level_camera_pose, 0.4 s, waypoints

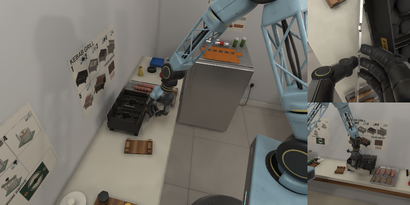R 42 718 729, -23 97 3, -81 -21 54, 0, tips 0 -12 175, 30 10 178, 0 10 178, -30 10 177. Base. Camera 1658, 3 66 75, 100 -4 0
R511679432477597503419479554000t500500500i500500500m500500500r500500500 B500500500

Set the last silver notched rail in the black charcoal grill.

R502657433484599495405486529000t500522488i500489495m500489495r500490495
